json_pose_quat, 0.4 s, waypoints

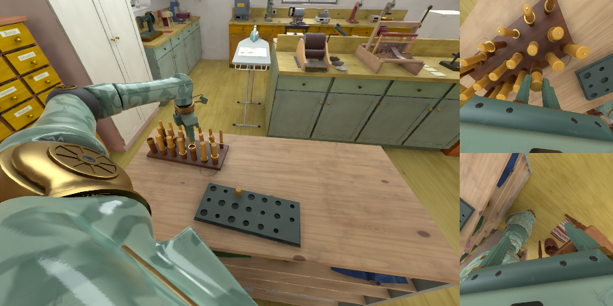R 329 -336 368, 0 1 -100, 0 -100 -1, 110. L 384 580 146, 0 0 -100, -24 -97 0, 22. Base. Camera 95 59 613, 50 51 -70, 71 -70 0
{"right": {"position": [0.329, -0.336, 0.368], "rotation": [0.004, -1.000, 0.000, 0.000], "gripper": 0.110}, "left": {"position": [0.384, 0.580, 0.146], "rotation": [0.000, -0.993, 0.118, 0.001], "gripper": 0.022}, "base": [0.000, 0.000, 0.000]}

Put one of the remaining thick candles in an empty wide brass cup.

{"right": {"rotation": [0.000, -1.000, 0.000, 0.001]}, "left": {"position": [0.384, 0.580, 0.138], "rotation": [0.001, -0.992, 0.124, -0.002], "gripper": 0.000}, "base": [0.000, 0.001, -0.001]}
